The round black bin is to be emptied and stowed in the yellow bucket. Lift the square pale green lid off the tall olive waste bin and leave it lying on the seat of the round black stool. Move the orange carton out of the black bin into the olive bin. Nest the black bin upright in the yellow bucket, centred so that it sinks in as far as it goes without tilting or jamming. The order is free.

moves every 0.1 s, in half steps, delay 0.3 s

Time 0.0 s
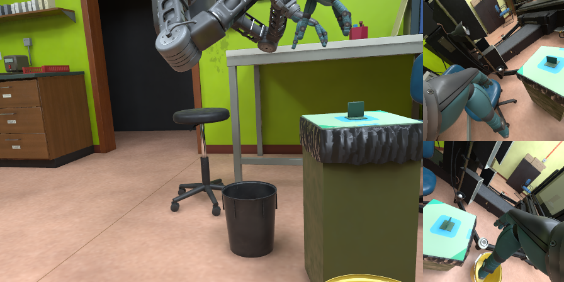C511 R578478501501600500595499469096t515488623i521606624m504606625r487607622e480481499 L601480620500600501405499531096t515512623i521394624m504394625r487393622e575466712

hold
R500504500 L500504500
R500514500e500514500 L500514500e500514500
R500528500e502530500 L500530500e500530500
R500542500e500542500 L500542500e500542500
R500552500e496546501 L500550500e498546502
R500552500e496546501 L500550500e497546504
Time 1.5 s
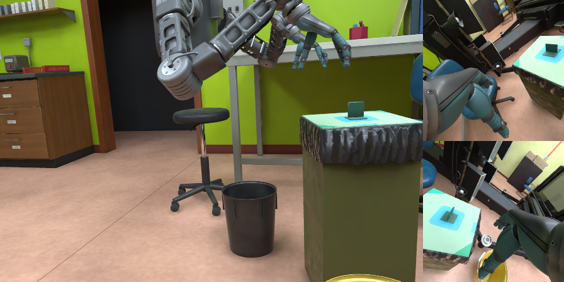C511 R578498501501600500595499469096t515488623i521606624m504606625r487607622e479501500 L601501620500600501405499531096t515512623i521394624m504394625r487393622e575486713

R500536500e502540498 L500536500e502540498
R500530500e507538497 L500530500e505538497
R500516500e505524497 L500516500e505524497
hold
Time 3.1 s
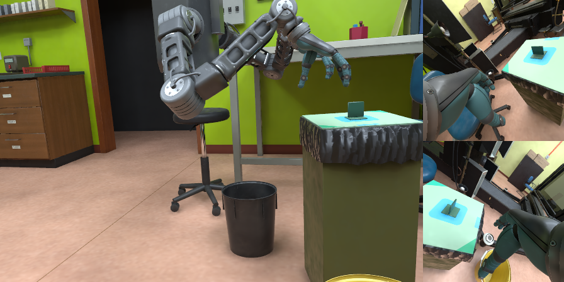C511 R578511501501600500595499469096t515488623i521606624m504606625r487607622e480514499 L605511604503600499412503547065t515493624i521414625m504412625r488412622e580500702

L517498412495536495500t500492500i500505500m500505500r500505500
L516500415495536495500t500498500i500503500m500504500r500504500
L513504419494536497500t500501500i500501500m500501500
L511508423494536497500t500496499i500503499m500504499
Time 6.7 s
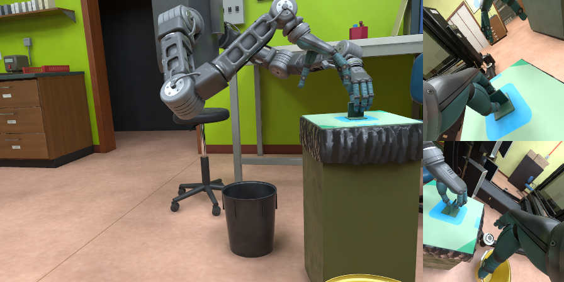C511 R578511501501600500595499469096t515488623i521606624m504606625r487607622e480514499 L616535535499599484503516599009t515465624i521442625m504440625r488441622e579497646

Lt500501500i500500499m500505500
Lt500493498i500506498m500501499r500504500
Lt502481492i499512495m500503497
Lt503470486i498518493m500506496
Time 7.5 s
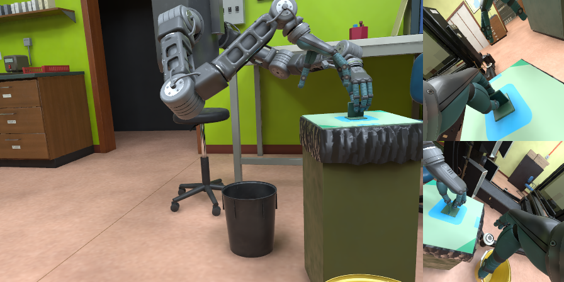C511 R578511501501600500595499469096t515488623i521606624m504606625r487607622e480514499 L616535535499599484503516599000t515460624i518446626m504445625r487451622e579497646

L488422551
L481446580
L475482599500500500500
L472508607
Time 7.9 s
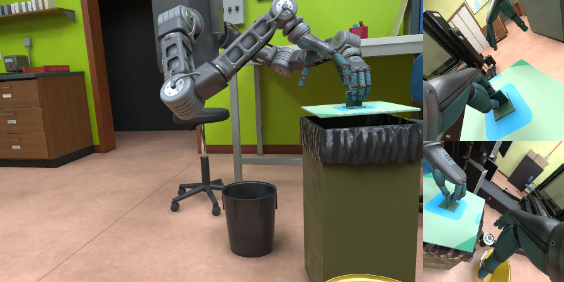C511 R578511501501600500595499469096t515488623i521606624m504606625r487607622e480514499 L615524538500599484503516599000t515460624i520446626m505445625r487452621e582495649

L471516598
L480516576
L486512550
L493506525
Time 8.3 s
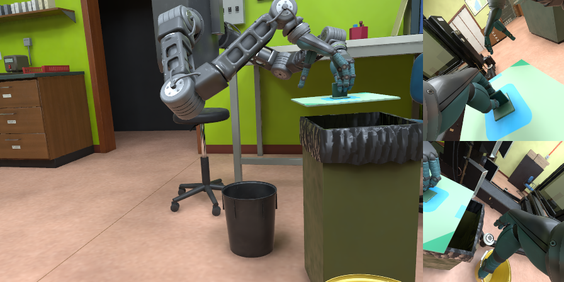C511 R578511501501600500595499469096t515488623i521606624m504606625r487607622e480514499 L609520558500599484503516599000t515460624i520446626m505445625r487452621e585499669

hold
hold
hold
hold
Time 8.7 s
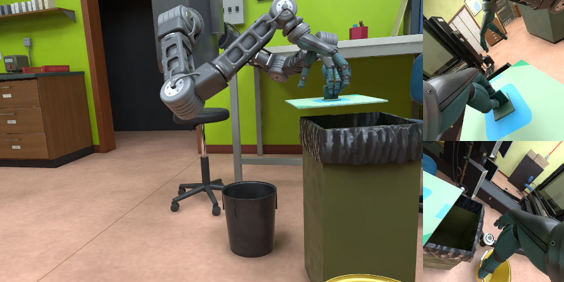C511 R578511501501600500595499469096t515488623i521606624m504606625r487607622e480514499 L607522568500599484503516599000t515460624i520446626m505445625r487452621e583503681

hold
B501500505
B502500515
B503500527
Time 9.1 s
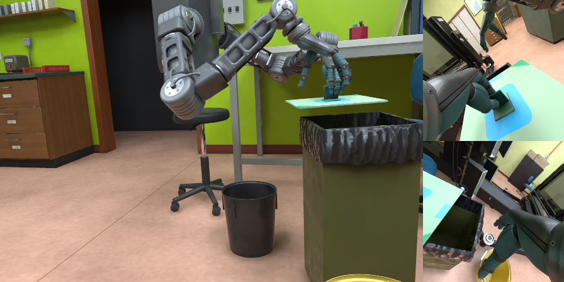C511 R578511501501600500595499469096t515488623i521606624m504606625r487607622e480514499 L607522568499599484503516599000t515460624i520446626m505445625r487452621e583503681

B504500537
B506500546
B507499555
B508499563
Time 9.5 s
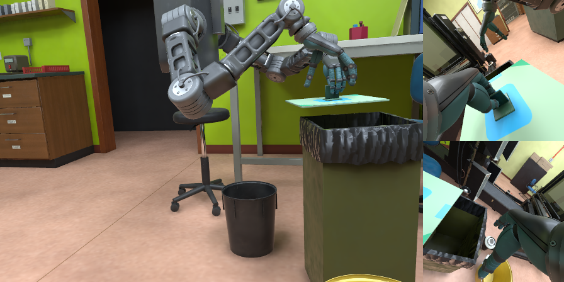C511 R585511506501600500597499474096t515488623i521606624m504606625r487607622e486514499 L610522574500599484498516599000t515460624i520446626m505445625r487452621e581503685

B509499570
B510498575
B510498579
B511497581
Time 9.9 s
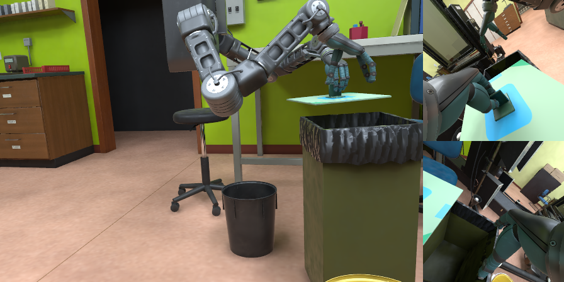C511 R603511520501600500599499488096t515488623i521606624m504606625r487607622e508514499 L618522591503599484484516597000t515460624i520446626m505445625r487452621e572503698

B510496581
B510496580
B509495578
B508495574
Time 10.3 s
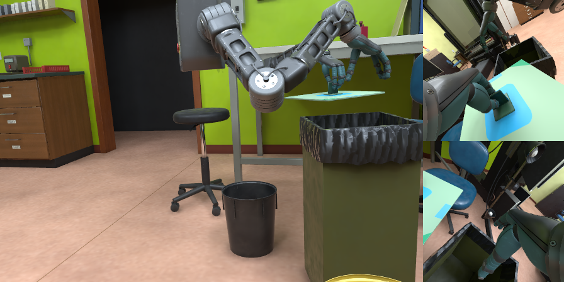C511 R630511552501600500599499514096t515488623i521606624m504606625r487607622e539514506 L626522625507599485459516590000t515460624i520446626m505445625r487452621e556503714

B508495568
B507495562
B505496554
B504497545
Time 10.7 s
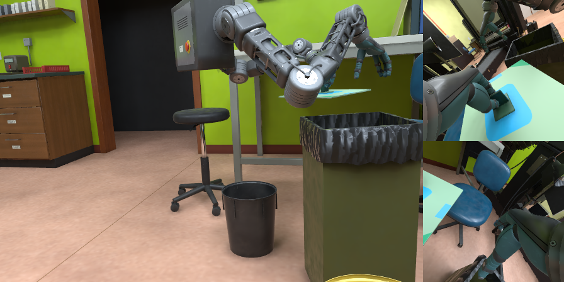C511 R645511583501600500593499536096t515488623i521606624m504606625r487607622e568514518 L625522653510599487440516578000t515460624i520446626m505445625r487452621e537503725

B503497535
B502497525
B501499514
hold
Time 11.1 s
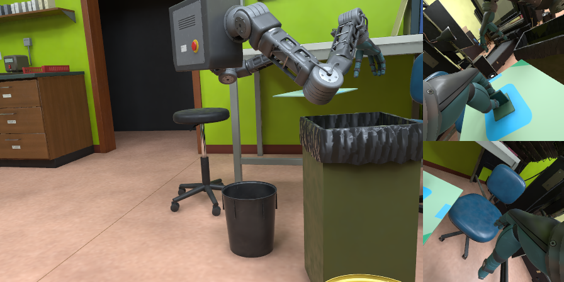C511 R651511603501600500587499549096t515488623i521606624m504606625r487607622e586514530 L622522669511599489430516569000t515460624i520446626m505445625r487452621e522503729

hold
hold
hold
hold
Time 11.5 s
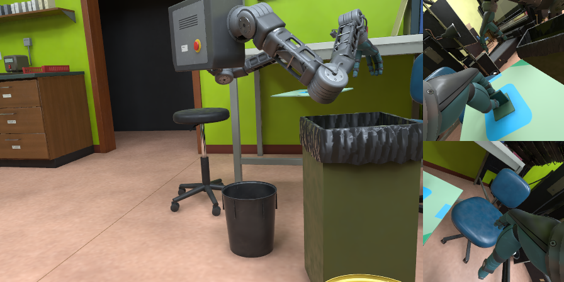C511 R652511610501600500585499553096t515488623i521606624m504606625r487607622e591514534 L620522675512599489427516566000t515460624i520446626m505445625r487452621e517503730

hold
Lt503472486m500510495
hold
hold
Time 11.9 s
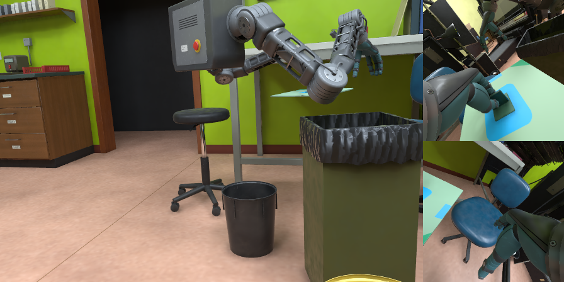C511 R652511610501600501585499553096t515488623i521606624m504606625r487607622e591514534 L619523675512599489427516566000t515460624i520446626m505445625r487452621e517503730

Rt500510501i500490501m500489500r500489500 L482502513500496500500
Rt500505501i500497501m500499500r500494500 L463506528500490500500
Rt500517503i500491502m500494500r500493500 L439512546500484500500
Rt500503500i500497500m500500499r500497500 L424514556500482500500
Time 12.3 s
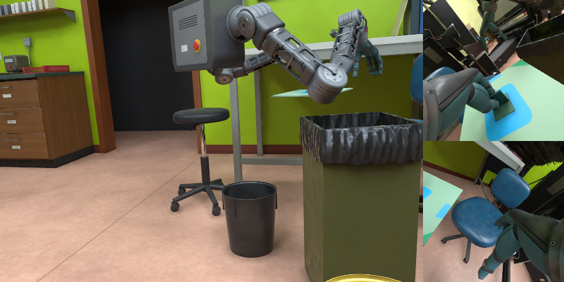C511 R652511610501600501585499553096t515488623i521605624m504606625r487606622e591514534 L619522675512599489426516566000t515460624i520446626m504445625r487452621e517503730

Rt500513501i500492501m500494500 L415516561500480500500
R498502501t500497499i500500499m500496500 L413514562500480500500
R484514504498496501500t500505500i500498500m500496500 L413516562501478502500
R464528509497492504500t501515500i500492500m500493500 L413516562501478502500
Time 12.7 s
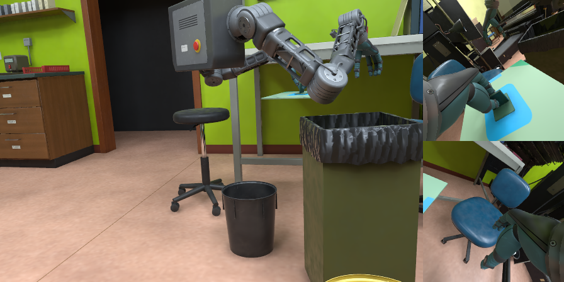C511 R652511610501600501585499553081t515501625i521595626m504599625r488597622e591514534 L606525685514599491419516557000t515460624i520446626m504445625r487452621e503505736

R440546515497488506500t500496499i500501499m500499500 L413514562500480500500
R424560520495486507500m500501500 L412514563500480500500
R416566522493484508500 L411512562499480503500
R414566523493484508500i500502500 L412510561499480503500
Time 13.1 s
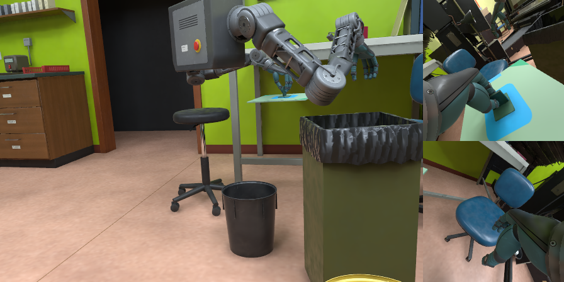C511 R647515611499600500583501556065t516511626i521589626m504593625r488596622e589516533 L587529698515599493411516543000t515460624i520446626m504445625r487452621e479502743

R416566522493484508500 L415508561500480500500
R414568523493482508500 L412506561500480500500
R414568523493482508500 L411504559501480502500
R414568523492482507500 L411502559499480503500
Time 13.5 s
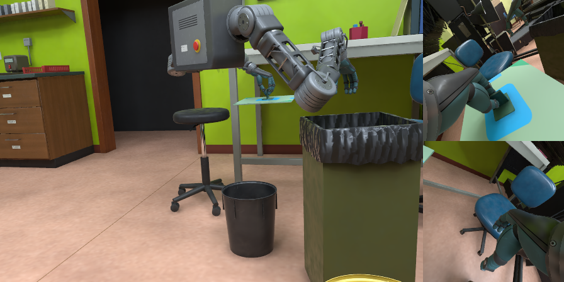C511 R629529616494600495575508565081t515499624i521595625m504595625r488596622e580520530 L569531712515599495406516529000t515460624i520446626m504445625r487452621e455489747

R416566522492482507500 L412500561498482501500e461338471
R415566520491482508500 L412498563500482500500
R412568519492482507500 L411496562500482500500
R412568519494480506500 L411494559501482502500
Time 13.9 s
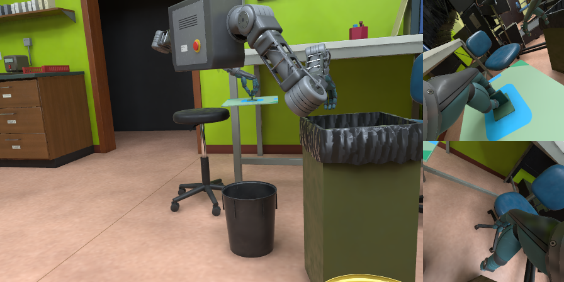C511 R610543620490599488566516574081t515499624i521595625m504595625r488596622e573523528 L550532725516599497402516514000t515460624i520446626m504445625r487452621e438457746

R413570517494478506500 L411492559499482503500
R416570513493476504500 L411490559498482501500
R416570510493472504500 L411490559500482500500
R414570507496468505500 L413488558500482500500
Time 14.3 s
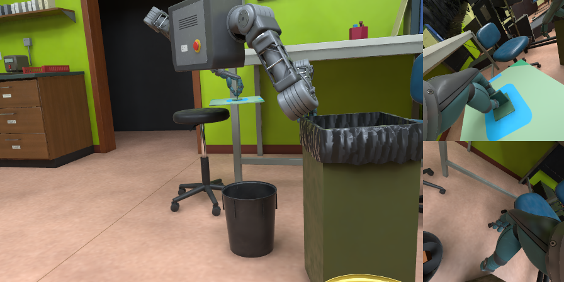C511 R592558624488597481554523581081t515499624i521595625m504595625r488596622e566525527 L530531738516599500401516501000t515460624i520446626m504445625r487452621e434429737

R411570502497466504500 L411488559499482503500
R415570500498464501500 L411486559499484503500
R420568497500462500500 L412486561500484500500
R425564494500462500500 L412490561500482500500
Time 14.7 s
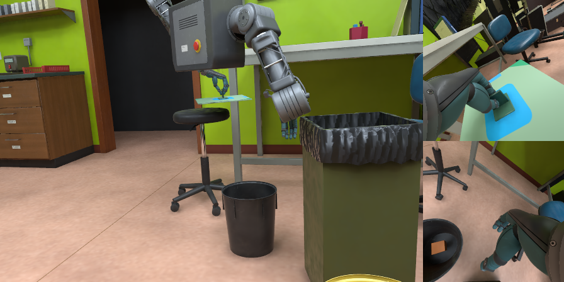C511 R576571626489596475537528589081t515499624i521595625m504595625r488596622e561527527 L514529749517599502402517489000t515460624i520446626m504445625r487452621e439410727

R431560491500462500500 L415502557501482502500
R432558490501462502500 L423520550499484503500
R434558489503462501500 L451546532
R436556488503462501500 L481566515
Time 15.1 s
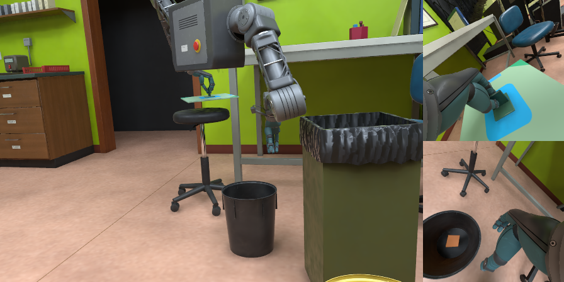C511 R557587625498596471509529595081t515499624i521595625m504595625r488596622e557527525 L492526763516599504404516476000t515460624i520446626m504445625r487452621e443403723

R438554487501462502500 L499562503501498502500
R441552489501466502500 L502546499
R452542492501472502500 L500532500501500502500
R466528496501480502500 L500524500
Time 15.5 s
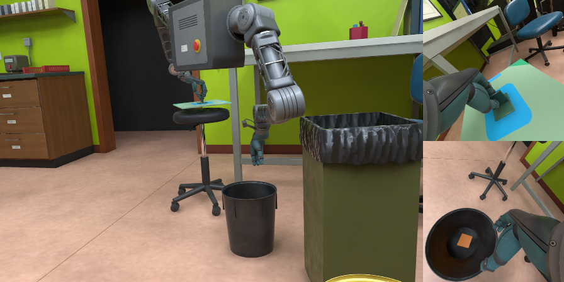C511 R543599622506596473482528594081t515499624i521595625m504595625r488596622e556527525 L483537769515599504406515470000t515460624i520446626m504445625r487452621e440411728

R483514498 L501514502
hold
R500500500500500500500
hold
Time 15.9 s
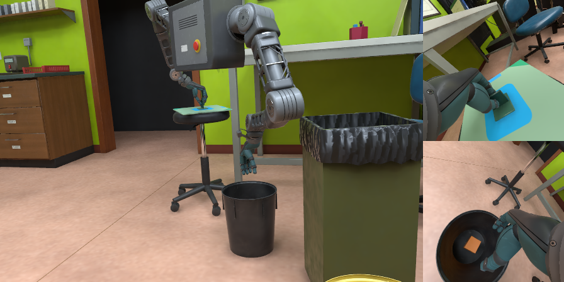C511 R534607621510596475464527589081t515499624i521595625m504595625r488596622e556528527 L483544769514599504406515470000t515460624i520446626m504445625r487452621e437418732

L500498500
hold
hold
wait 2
R497522504 Lt501486495i500511496m500505498
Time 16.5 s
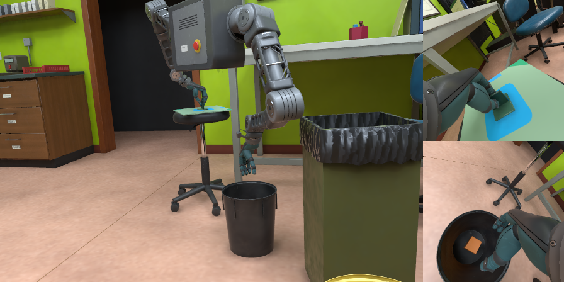C511 R534607621510596475464527589081t515499624i521595625m504595625r488596622e556528528 L483544769514599505406515470000t515460624i520446626m504445625r487452621e436418732

R496548505502498499500 Lt499500500i500501500m500501500
R496576505 Lt500502500i500498500m500498500r500498500
R495594503 Lt500504500i499495500m500496500r500496500
R497604502 L500500500t500509499i500488499m500489499r498482502
R498606501 Lt500510500i500489499r500487500
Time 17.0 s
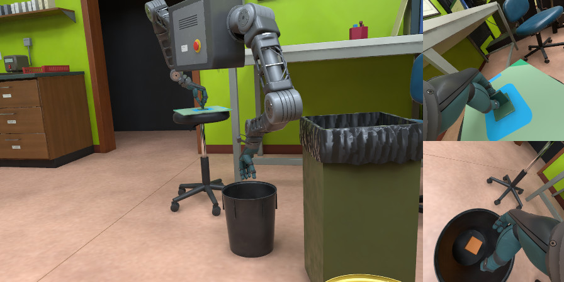C511 R534614622511596475463527589081t515499624i521595625m504595625r488596622e555529529 L484544769514599505406515470002t515462624i521445626m503445626r487452621e436418732

R500604500 Lt500507500i501494499m500494500r501492499
R500596500 L500498500t500505501i501496500m500496501r501493499
R500574500 L500484500t500512500i500489500m500489500r501490500
R500550500 L500464500r500489500
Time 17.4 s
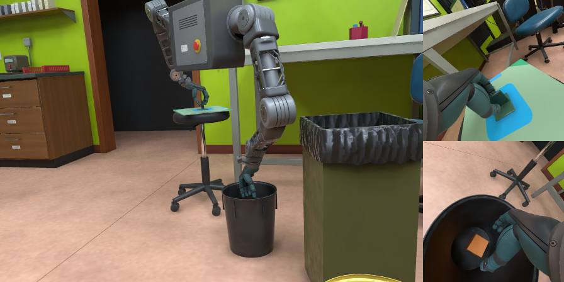C511 R533636622511596475463527589081t515499624i521595625m504595625r488596622e552534537 L483544769514599505406515470021t515471624i520434625m504435625r487438622e436418732

R502524499 L500442500i500493500r500491500
L500428500r500494500
L503424501e539436464
L507430501499500498500
